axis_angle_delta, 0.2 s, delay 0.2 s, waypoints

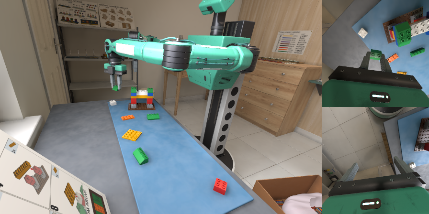R 464 -320 192, 0 -1 -100, 18 98 -1, 110. L 641 -60 145, 0 0 -100, -69 72 0, 30. Base. Camera 776 788 401, -40 -82 -40, -91 42 6

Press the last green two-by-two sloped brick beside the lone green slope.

right position: 0.0 0.0 0.0; rotation: 0.34 -0.88 0.33 0.1
left position: -3.5 0.1 3.5; rotation: 0.00 0.02 -1.00 27.3; gripper: 1.8
base: 0.1 0.0 -0.1
